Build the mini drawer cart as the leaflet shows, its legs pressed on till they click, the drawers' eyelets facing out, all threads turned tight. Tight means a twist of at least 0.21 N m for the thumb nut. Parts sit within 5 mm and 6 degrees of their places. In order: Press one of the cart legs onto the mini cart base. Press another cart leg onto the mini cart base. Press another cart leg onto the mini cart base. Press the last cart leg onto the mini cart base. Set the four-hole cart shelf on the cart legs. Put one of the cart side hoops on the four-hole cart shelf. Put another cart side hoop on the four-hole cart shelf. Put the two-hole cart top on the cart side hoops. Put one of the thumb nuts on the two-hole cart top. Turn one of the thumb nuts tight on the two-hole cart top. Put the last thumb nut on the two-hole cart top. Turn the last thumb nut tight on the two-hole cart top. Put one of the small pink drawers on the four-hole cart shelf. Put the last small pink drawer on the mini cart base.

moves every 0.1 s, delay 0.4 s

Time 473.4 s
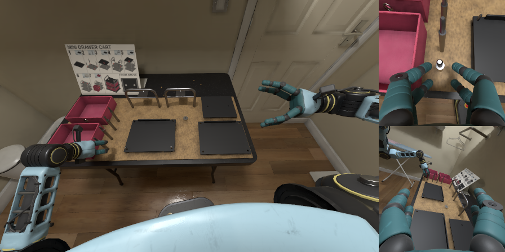C555 R562573323402516514507464593112t519434631i519566631m481566631r481434631e623531247 L398630311496584554600500508034t519525631i519475631m481476631r481525631e405607209

Lt500494500i500506500m500506500r500494500
Lt500494500i500506500m500506500r500494500
Lt500494500i500506500m500506500r500494500
Lt500494500i500506500m500506500r500494500
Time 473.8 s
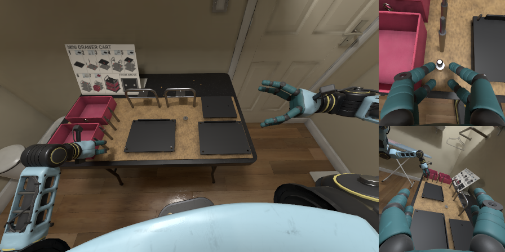C555 R562573323402516514507464593112t519434631i519566631m481566631r481434631e623531247 L398630311496584554600499508019t519518631i519482631m481483631r481517631e405607209

Lt500500499i500501499m500506499r500494499
Lm500506500r500494500
Lt500493497i500510496m500506497r500494497
Lt500484494i500522490m500517491r500483491
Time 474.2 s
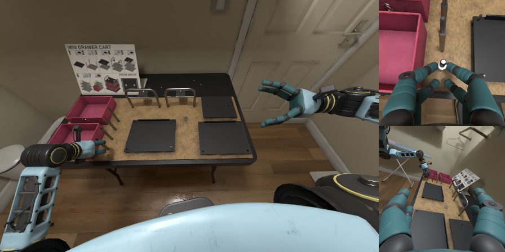C555 R562573323402516514507464593112t519434631i519566631m481566631r481434631e623531247 L398630311496584554600500508011t519513632i519486632m481490631r481511632e405607209

Lt500477489i500532482m500526482r500473482
L500498499t500476488i500535479m500529480r500471480
L500492499
L501484500m500527481
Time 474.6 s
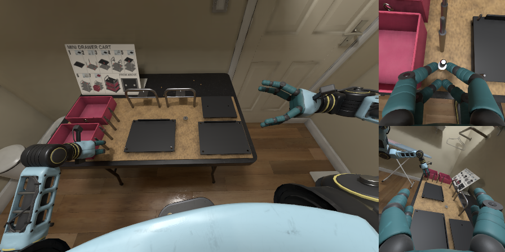C555 R562573323402516514507464593112t519434631i519566631m481566631r481434631e623531247 L398630311496584554600499508009t519512631i519487631m481494630r481506631e405607209

L507475504500501500500
L515471508500503500500
L528475515500506500500e490498525
L538483521500509500500
